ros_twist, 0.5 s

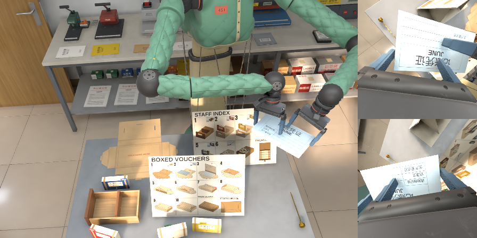R 747 -21 333, 28 -11 -95, -81 -56 -18, 110. L 824 91 336, 4 -40 -91, -87 -47 17, 110. Base. Camera 1585 -574 1372, -69 13 -72, 24 97 -5

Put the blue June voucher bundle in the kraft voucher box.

right_twist: {linear: {x: 0.000, y: 0.000, z: 0.000}, angular: {x: 0.00, y: 0.00, z: 0.00}}
right_gripper: {position: 0.110}
left_twist: {linear: {x: 0.000, y: 0.000, z: 0.000}, angular: {x: 0.00, y: 0.00, z: 0.00}}
left_gripper: {position: 0.110}
cmd_vel: {linear: {x: -0.006, y: -0.041}, angular: {z: 0.012}}
